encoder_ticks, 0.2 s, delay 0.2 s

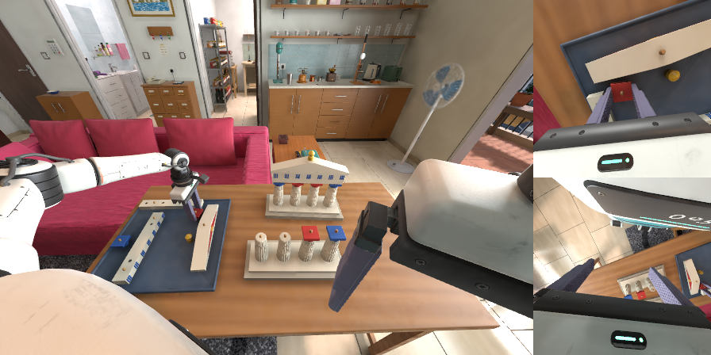R joints 115 23 -71 121 -54 101 -74, 248 -60 374, 0 0 -100, 1 100 0, 128. L joints 64 73 -83 78 -94 71 -62, 435 530 32, 0 0 -100, -92 -39 -1, 43. Torso joints 391. Base. Camera 146 42 593, 69 38 -61, 48 -88 0
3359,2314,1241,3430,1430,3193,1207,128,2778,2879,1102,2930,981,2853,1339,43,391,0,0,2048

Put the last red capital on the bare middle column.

3359,2314,1241,3431,1430,3193,1207,128,2830,2909,1134,3005,974,2939,1381,28,391,0,0,2048
